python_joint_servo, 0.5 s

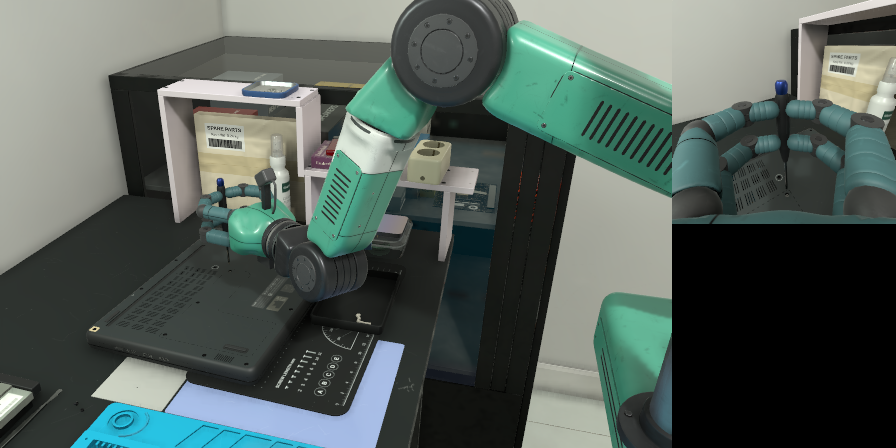R joints -80 63 98 25 -72 82, 286 699 921, 56 83 0, 83 -56 -1, 5, tips 18 -11 130, 18 10 130, -18 10 130, -18 -11 130. Torso joints 758. Camera -444 314 1280, 87 24 -44, 27 -96 0
arm.servo_j([-1.397, 1.092, 1.713, 0.438, -1.262, 1.436])
arm.gripper.move(0.005)
arm.move_thumb(0.018, -0.011, 0.130)
arm.move_index(0.018, 0.010, 0.130)
arm.move_middle(-0.018, 0.010, 0.130)
arm.move_ring(-0.018, -0.011, 0.130)
torso.move(0.758)

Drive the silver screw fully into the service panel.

arm.servo_j([-1.097, 1.104, 1.680, -0.536, -1.266, 1.755])
arm.gripper.move(0.000)
arm.move_thumb(0.018, -0.002, 0.125)
arm.move_index(0.018, -0.010, 0.113)
arm.move_middle(-0.018, -0.010, 0.114)
arm.move_ring(-0.018, 0.008, 0.118)
